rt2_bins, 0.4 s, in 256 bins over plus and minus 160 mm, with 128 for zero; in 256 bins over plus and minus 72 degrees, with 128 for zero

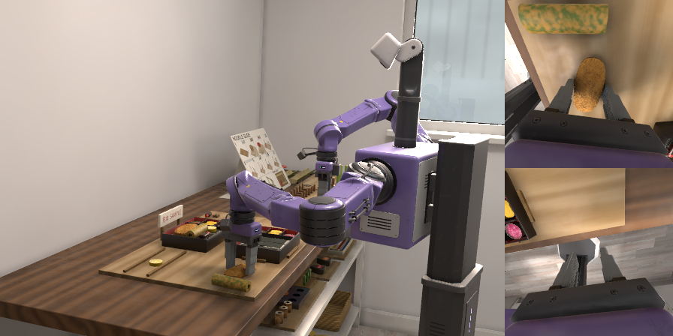R 342 -109 134, 0 0 -100, 24 -97 0, 42. L 332 383 32, 0 0 -100, 100 -6 0, 54. Base. Camera -483 1596 542, 54 -83 -17, -83 -55 4

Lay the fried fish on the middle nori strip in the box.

0 128 128 128 128 128 128 141 128 128 127 128 128 128 108 128 128 128
